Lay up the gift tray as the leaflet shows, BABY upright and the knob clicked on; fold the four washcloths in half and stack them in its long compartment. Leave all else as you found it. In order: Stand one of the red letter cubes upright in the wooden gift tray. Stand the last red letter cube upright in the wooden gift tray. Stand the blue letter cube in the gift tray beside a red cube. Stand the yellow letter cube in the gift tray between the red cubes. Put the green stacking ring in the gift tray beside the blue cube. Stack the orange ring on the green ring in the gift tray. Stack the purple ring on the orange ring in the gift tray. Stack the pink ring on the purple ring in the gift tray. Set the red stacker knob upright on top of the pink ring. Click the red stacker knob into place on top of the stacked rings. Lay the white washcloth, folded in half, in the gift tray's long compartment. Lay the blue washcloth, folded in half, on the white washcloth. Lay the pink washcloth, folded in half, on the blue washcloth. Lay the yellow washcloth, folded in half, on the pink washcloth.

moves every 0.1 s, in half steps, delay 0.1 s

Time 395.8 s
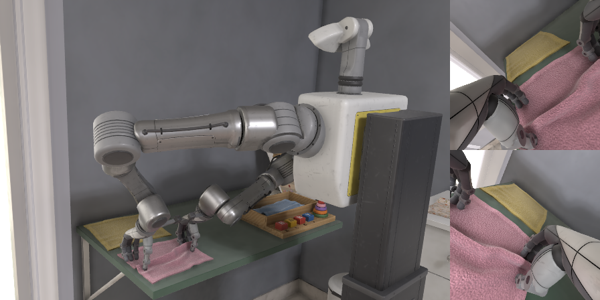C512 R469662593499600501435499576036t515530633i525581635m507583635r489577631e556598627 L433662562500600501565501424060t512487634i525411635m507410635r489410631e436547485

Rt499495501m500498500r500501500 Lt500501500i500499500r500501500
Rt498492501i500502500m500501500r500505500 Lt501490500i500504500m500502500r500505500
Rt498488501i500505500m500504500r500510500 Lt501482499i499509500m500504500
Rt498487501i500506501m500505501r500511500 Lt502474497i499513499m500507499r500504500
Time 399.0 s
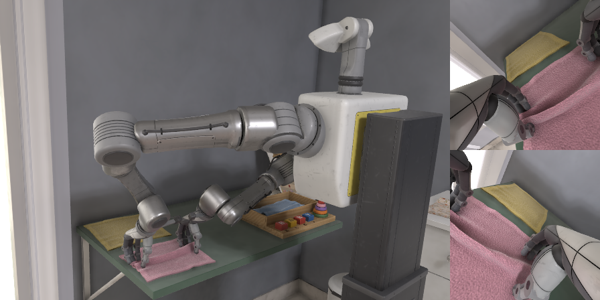C512 R470662592500600500435500576055t513514634i525586635m507585635r489585631e557598627 L433662562500600501565501424028t516469633i524425635m506423635r489428631e436547485

Rt501515499i500493500m500497500 Lt499504501i501500500
Rt502521497i499490498m500495499 L504506498
Rt502522496i499488498m500494499r500497500 Lt499505501m500501500r500499500
Rt500513498m500493500r500495500 L505506496t499507501i500496501m500497501r500494500
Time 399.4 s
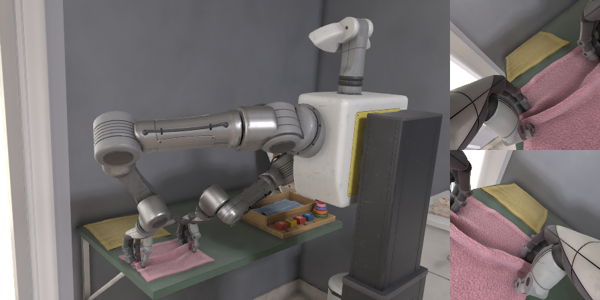C512 R470662592500600500435500576037t515528633i524580635m507582634r489581631e556598627 L433662562500600501565501424028t515469633i525426635m507425635r489430631e436547485

R504502498t499502500i500495500r500494500 Lt498510501i500493501m500494501r500488500
Rt498496501r500494500 Lt498511501i500492501m500493501r500488500
R504504498t498495501m500496500r500495500 Lt498511500i501491500m500493500
Rt499495501i500499500 Lt498511501i501491500m500493501
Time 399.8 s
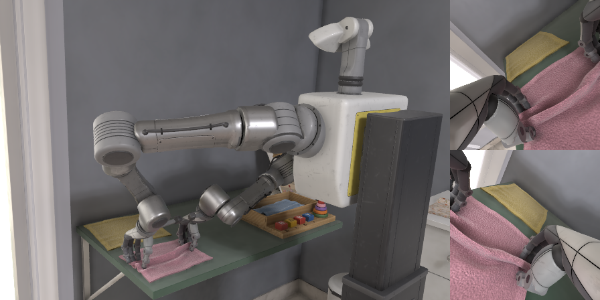C512 R470662592499600501435499576026t516534632i524574634m507578635r489574631e556598627 L434662561500600501565501424037t514475634i524423635m506422635r489418631e436547484

Rt499495501i500500501m500498500r500498500 L501504498t498510501i501492500m500493501
Li501493500m500494501
Rt499495501i500501500 Lt499506500i500497500m500497501r500502500
Rt499493501i501504500m500501500r500504500 Lt500501500i500498500m500498501
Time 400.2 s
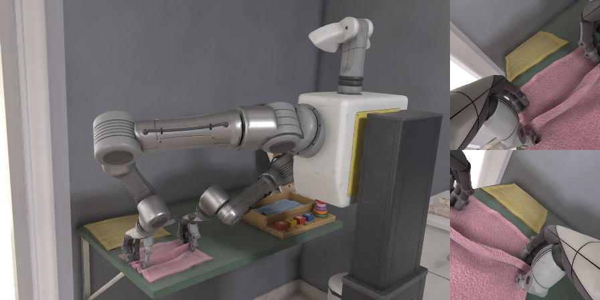C512 R470662592499600501435499576028t515531633i524574635m507577635r489571631e556598627 L434662561500600501565500424048t513481634i525416635m507417635r489417631e436547484

Rt498491501i501506500m500504500r500509500 Lt501491499i499504500m500502500r500505500
Rt498491502i501507501m500504501r500510500 Lt501483497i499509499m500504499
R504504498t498491501i500507501m500505501 Lt502477495i499512499m500506499
Rt498491501i500506501 Lt501482496i499510499m500506499
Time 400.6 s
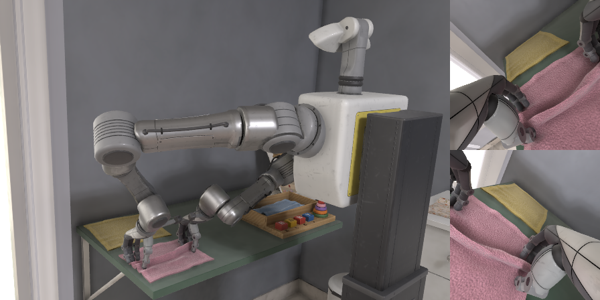C512 R470662592499600500435499576036t515526633i525578635m507578635r489580631e556598627 L434662561500600501565500424036t515472633i524420635m507418634r489421631e436547484

Rt498491501i500506501m500504501 L504504498t499494499i500506500m500505500r500503500
Rt498491501m500504501 Lt498503502i500503500r500504500
Rt499494501i500503501m500502502r500498500 Lt498506502i500501500m500502501
Rm500501501 Lt498509502i500499500m500500501r500499500
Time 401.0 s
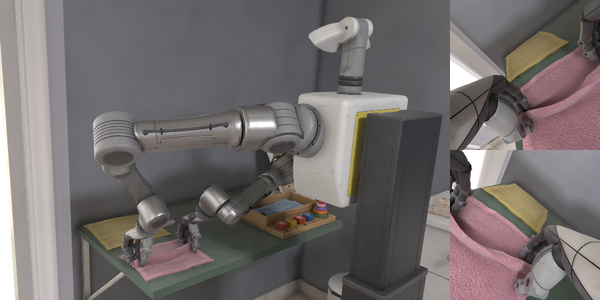C512 R470662592500600500435500576043t514521634i525580635m507581635r489582631e556598627 L434662561500600501565501424022t517462631i524425635m507423634r489425631e436547484

R504504500t500499500i500501500m500501501 Lt498513502i501497501m500498501r500496500
Rt500506499i500497499m500499499r500496500 Lt498513502i501496501r500495500
Rt501510498i500494499m500498499r500495500 Lt498512502m500498501
Rt501510498 Lt498510502i501496501m500498501
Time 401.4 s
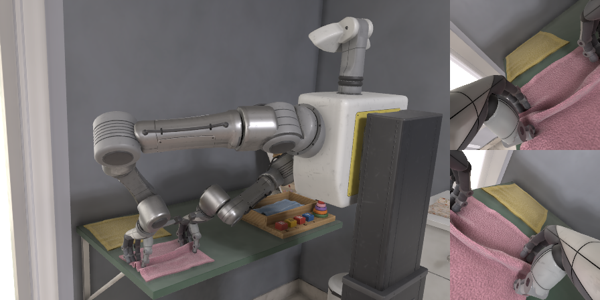C512 R470662592500600500435500576042t514522634i525580635m506581635r489578631e557598627 L434662561500600501565501424034t515473633i525423635m507422635r489421631e436547484

Rt501513498i500493499m500496500 Lt499507501i501498500m500500501r500501500
Rt501515497i499491498m500495499r500498500 L504504498t499506501
Rt501515497i499490498m500494499r500498500 Lt500501500i500501500m500502500r500503500
R504504498t500510497i499491498m500494499r500496500 Lt500494499i499503500m500501500r500506500
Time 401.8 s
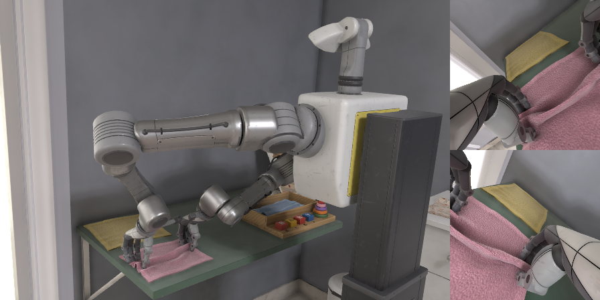C512 R470662592500600500435499576021t517537631i524572634m507577634r489575631e557598627 L434662561500600501565500424037t514476634i525422635m507422635r489421631e436547484

Rt499501500i500496500m500496500r500496500 L504502498t501486497i499507499m500503499
Rt498495502i500499501m500498501r500496500 Lt502479495i499511498m500505499
R504504500t498492503i500501501r500497500 L504504498t501484496r500502500
Rr500497500 Lt500494499i500505499r500503500
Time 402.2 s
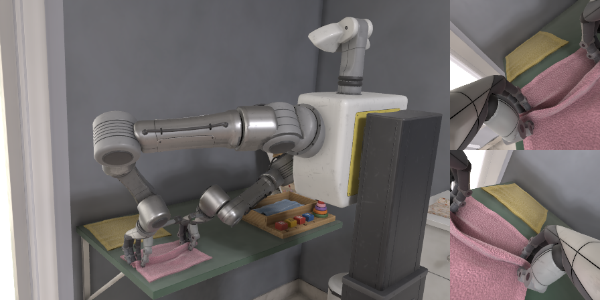C512 R470662592499600500435499576014t517540631i524568634m507573634r489570631e557598627 L434662561500600501565500424017t517461631i524429634m507425634r489427631e436547484

Rt498495502i501501501m500499501 Lt498503501i500502500m500502500r500504500
Rt499494502i501502501r500498500 Lt498506502i500501500
L504504498t498506502i500500501m500501501r500502500
R504506498r500498500 Lt498506502
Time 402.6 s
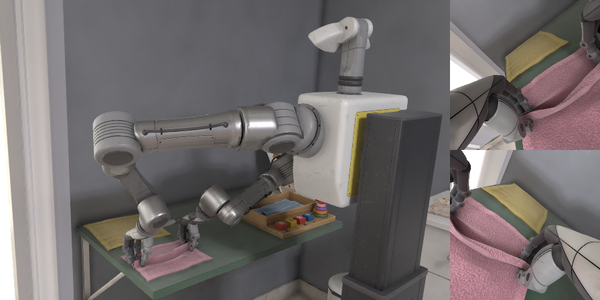C512 R470662592499600500435499576016t517537633i524568634m507572635r489567631e557598627 L434662561500600501565501424017t517462632i524430634m507427634r489431631e436547484

Li500499501r500501500
Rt499495501 Lr500502500
R504504498r500501500 Lt499503501r500501500
Rt499493502i500504501m500500501r500504500 Lt499505501i500498500r500498500
Rt498492502i500505501m500501501r500507500 Lt499507501i500496500m500499500r500494500
Rt499492501i500505501m500502500r500507500 Lt499508501r500493500
Rt498491501i500505501r500505500 Lt499508501i501495501m500499501
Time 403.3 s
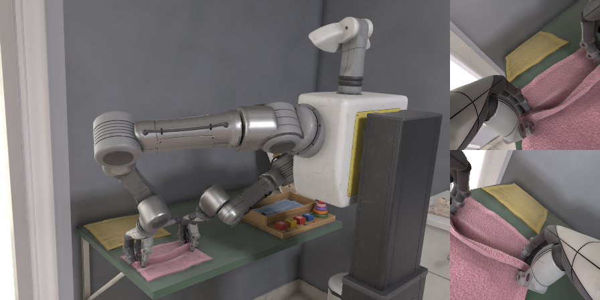C512 R470662592499600500435499576020t516535633i524570635m507573635r489570632e557598627 L434662561500600501565501424022t516466633i524430635m507427635r489430631e436547484

Rt498491501i501505501 Lt499508501m500499501
Rt498491501i501505501 Lt499508501i501495501
Rt498491501i501506501 Lt499507501m500499501
Rt499498500i500501500r500497500 Lt499502501i500498501r500503500
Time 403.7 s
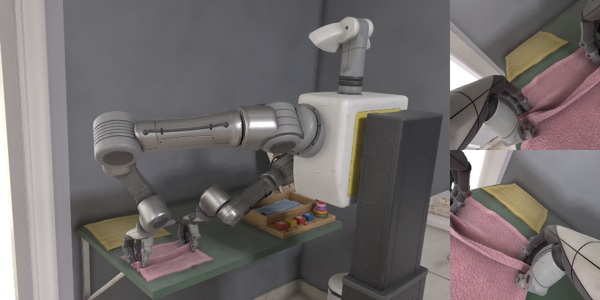C512 R470662592500600500435500576026t515530634i525572635m507574635r489575632e557598627 L434662561500600501565501424028t515471633i525428635m507426635r489425631e436547484

R503504499t500505499i500497499m500499500r500494500 Lt500493499i500503500m500501500r500506500
Rt501511498i499494499m500498500 Lt501485496i499508498m500504499
Rt501517496i499491498m500496499 Lt502480494i499511497m500506498
Rt501518495i499490498m500495499 L504504498t501483495r500502500
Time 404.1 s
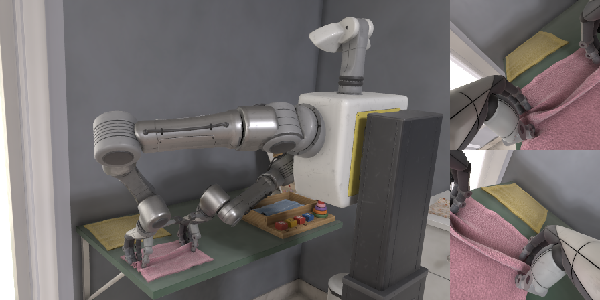C512 R470662592500600500435500576027t515530633i525572635m507574635r489571632e557598627 L434662561500600501565500424027t515470634i525428635m507426635r489429632e436547484

R505504499t501514496i499492498m500495499r500499500 Lt500490497i499508498m500504499
Rt500508497i500493498m500496499r500498500 L505502496t499494499m500504500r500502500
Rt499506498m500496499r500497500 L505504496t499494498i499508498r500502500
Rt499504499i500494499m500497500r500497500 Lt499493498m500504500r500502500
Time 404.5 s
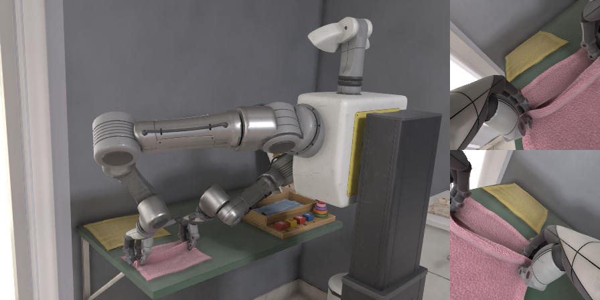C512 R470662592499600500435499576005t518546630i524565634m507569634r489568631e557598627 L434662561500600501565501424007t518455630i524433634m507431634r489432631e436547484

Rt499501500i499496499m500499500 Lt499495498r500503500
Rt499499501m500499501r500498500 Lt499497500i500507499
R504504498t498497502i500498500m500500501 Lt499499500i500506499
Rt499499501i500497500 L505506496t499494498i500509498m500504499
Rt499500500m500499500r500499500 Lt499494498m500504499r500502500
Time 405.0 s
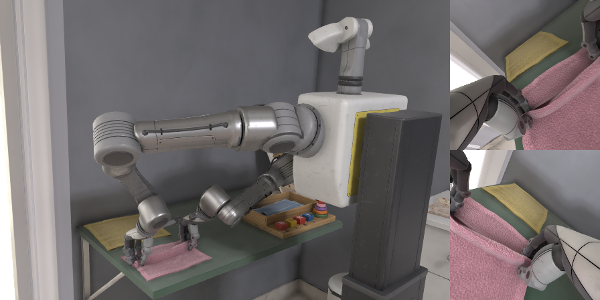C512 R470662592499600500435499576006t518544631i524565634m507567634r489564632e557598627 L434662561500600501565501424007t518456631i524434635m507432634r489435632e436547484

Rt500506498i499493498m500497499r500498500 L505506496t500491497i499510497m499505499
Rt500507498 Lt500491497
Rt500511496i499491497m499496499 Lt500490497i499510497m500505499
Rt500511496i499490497m499496499 L506506494t500490497m500505499
Rt500511496r500499500 Lt500490497i499511497r500501500
R507504497t500512495m500496499 Lt500490496m500506498r500502500
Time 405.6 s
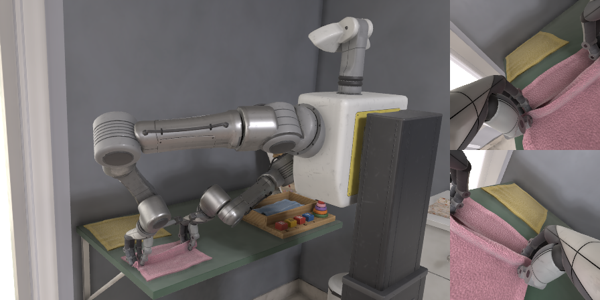C512 R470662592499600500435499576003t518545632i524564635m506565634r489562632e557598627 L434662561500600501565501424005t518454631i525434635m507433635r489437632e436547484

Rt500512495i499489496 Lt500490496i498512496m500507498
Rt500512495r500499500 L506506494t500489496
R504504498t500512495 Lt500489496
Rt500512495m500496499 Lt500489496
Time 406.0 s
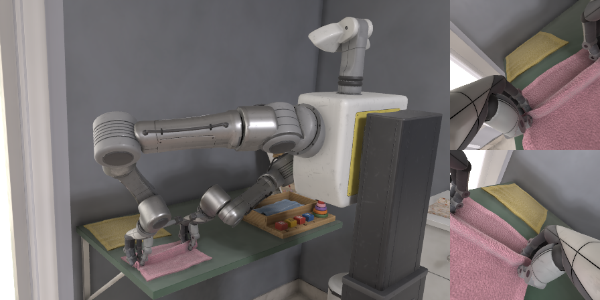C512 R470662592499600500435499576002t518545631i525564635m506565634r489562632e557599627 L434662561500600501565501424004t518454631i524435635m507434635r489439632e436547484

Rt500512495 Lt500489495i499512496r500501500
Rt500512495 Lt500489495
Rt500512496 Lt500489495m499507498
Rt500512496 Lt500489496
Rt500512495r500499500 L506508494t500489496
Rt501513495i498488497 Lt500489496
Rt501513495m500495499 Lt500489495
R504504498t501513495 Lt500489495i499512496
Rt501514495i498488496r500498500 Lt500489495
Rt501515494i498487495m499495498 Lt500489496
Rt501515494 Lt500488496
Rt501515494 Lt500488496
R504500498t501515494m500495498 L506502494t500488495r500501499
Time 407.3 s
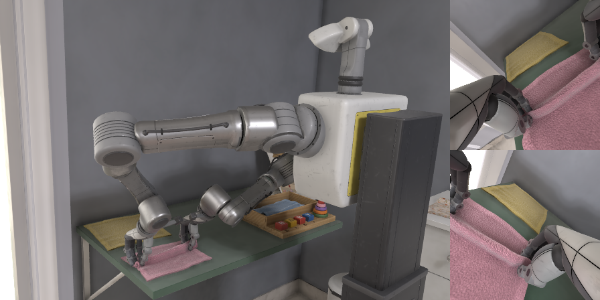C512 R470662591499600500435499576002t518545632i524564635m506563635r489559632e557598627 L434662561500600501565501424003t518454631i525435635m506434635r489439632e436547484

R504490498499500497500t501515494 L506492494t500488495i498512496
R502476497t501515494 L507478497497500501500t500488495
R501460498t501515494 L506460501497500501500t500488495i498512496r500501500
R502444501498500499500t501515494 L507444504t501487495i498512496m500506498
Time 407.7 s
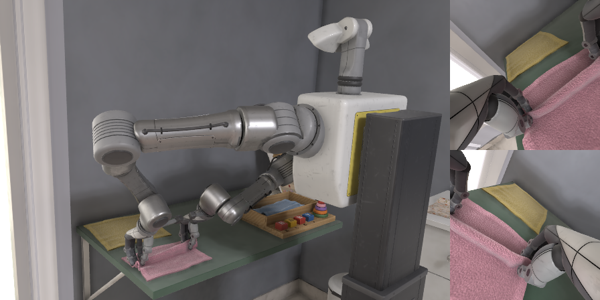C512 R470660591500600500435500576002t518545632i524563635m506563635r489559632e556598627 L435661560500600500565500424003t518455632i525436635m506435635r489440631e436546483

R501432503t501515494e486470515 L505432503t501487495
R503426507t501515494e486466519 L503424507498500499500t501487495i498512496m500507498
R503424514t501515494 L503424514t501487495i499513496r500501500
R504430524t501515494 L506430525t501486494
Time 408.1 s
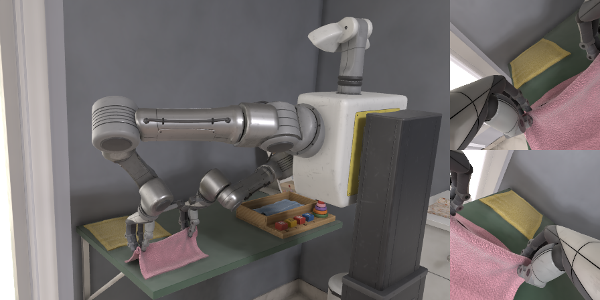C512 R470649591501600499435501576002t518545632i524563635m506563635r489559632e555593631 L435650561500600500566500424003t518455632i524436635m506436635r489441631e437537480

R506434536t501515494 L508434537t501486494
R509448550t501515494 L508446549t501485494m500507497r500501500
R512462561t501515494e516472543 L512462561500502500500t501485494
R513474571t501515494 L514476569t501485494i498512495
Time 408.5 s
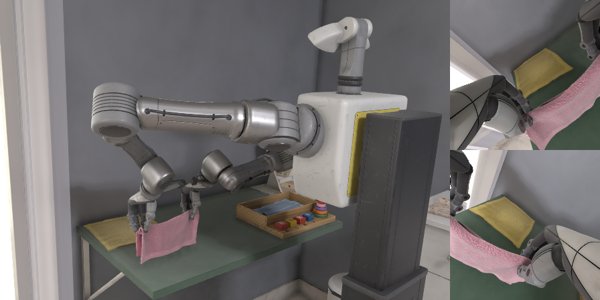C512 R471634598501600499435501576002t518545632i524563635m506563635r489559632e556588637 L436634568500600499566499424002t518456632i525437635m506436636r489442631e437530482

R513482574t501515494 L515482575t501485494
R515490572t501515494 L515488575t501485494e487506572
R516492573t501515494 L516492573t501485494e489508575
R515494575t501515494 L516492573t501485494e492516570
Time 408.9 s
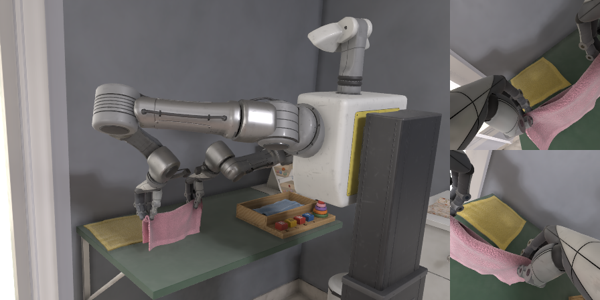C512 R473631613501600499435501576002t518545632i524563635m506563635r489559632e562584647 L438631583500600499565499424002t518456632i525437635m506437636r489442631e434531494

R518496574t501515494 L516494573t501485494e495518570
R516496573t501515494 L515496575t501485494
R517496576t501515494 L515498575t501485494
R518500574t501515494e535482531 L518498574t501485494
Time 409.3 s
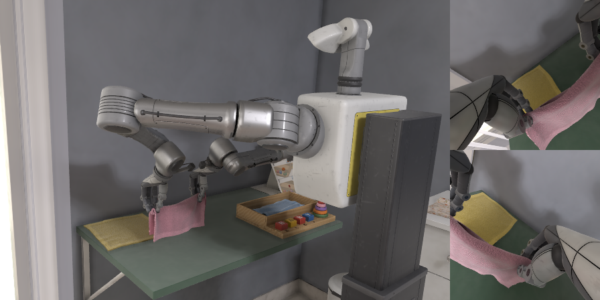C512 R476630628501600499435501576002t518545632i524563635m506563635r489559632e570582655 L441630598500600499565499424002t518456632i525437635m506437636r489442631e433534508

R521500574t501515494 L522498572t501485494
R522498572t501515494 L524498571t501485494
R527500571t501515494 L524500571t501485494
R530498570502502501500t501515494 L529498572t501485494
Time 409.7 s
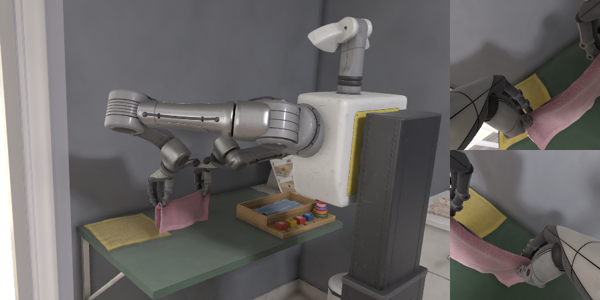C512 R479630644501600499435501576002t518545632i524563635m506563635r489559632e578579661 L444630614500600499565499424002t518456632i525437635m506437636r489442631e434537522

R533500569t501515494 L533498569t501485494
R535500569t501515494e544486524 L537500567t501485494
R539500566t501515494e546486524 L538500565t501485494
R543498564t501515494e548486522 L543500564t501485494
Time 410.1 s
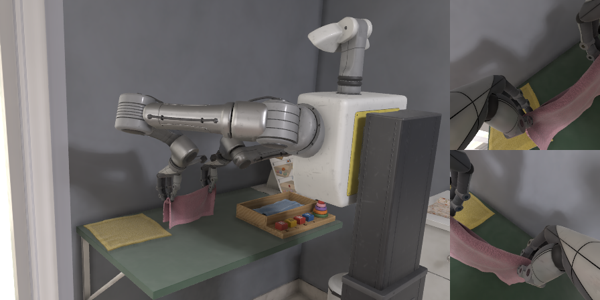C512 R485630658501600500435501576002t518545632i524563635m506563635r489559632e588577666 L450631628500600499565499424002t518456632i525437635m506437636r489442631e437540536

R545502560t501515494e549488520 L547498561t501485494
R548500560t501515494 L548498560t501485494
R550500556t501515494 L550500556t501485494
R554500554t501515494 L554502554t501485494
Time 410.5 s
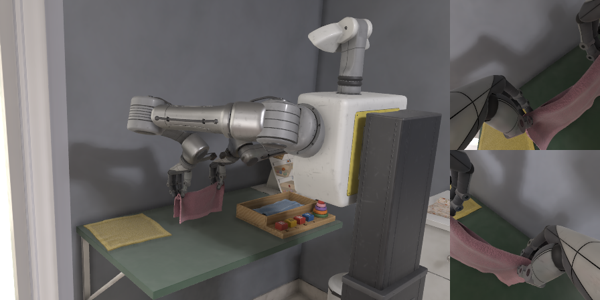C512 R494631671501600500435501576002t518545632i524563635m506563635r489559632e598574671 L459631641500600499565499424002t518456632i525437635m506437636r489442631e443543550

R556502551t501515494 L556502551t501485494
R559500550t501515494 L557500549t501485494
R561500546t501515494e555484510 L559500545502502501500t501485494
R562500545t501515494e555480510 L562500545t501485494
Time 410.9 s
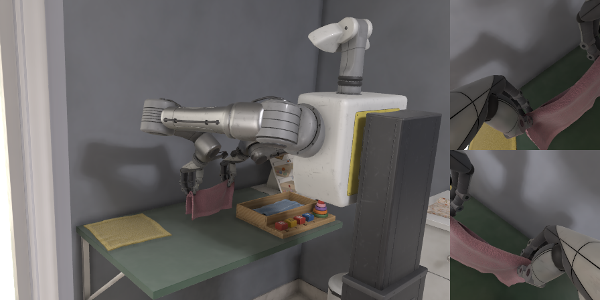C512 R505631682501600500435501576002t518545632i524563635m506563635r489559632e611573673 L470632652500600499565499424002t518456632i525437635m506437636r489442631e450545562

R560502544t501515494 L563500543t501485494
R560502544t501515494 L563502543t501485494
R560500544t501515494 L560502544t501485494
R563502543t501515494 L561502542t501485494
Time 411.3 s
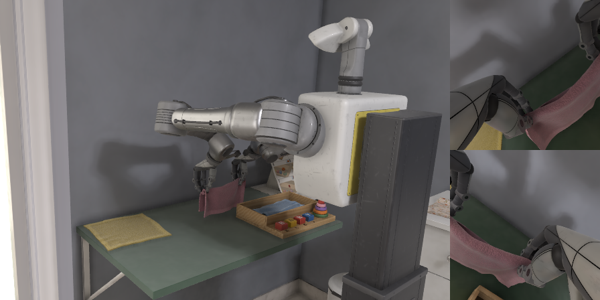C512 R518632692501600500435500576002t518545632i524563635m506563635r489559632e623569675 L482632662500600499564499424002t518456632i525437635m506437636r489442631e458547572

R564502541t501515494 L561500542t501485494
R561502542t501515494 L561500542t501485494
R561502542t501515494e543480498 L561502542t501485494
R561502542t501515494e540476499 L561504542t501485494
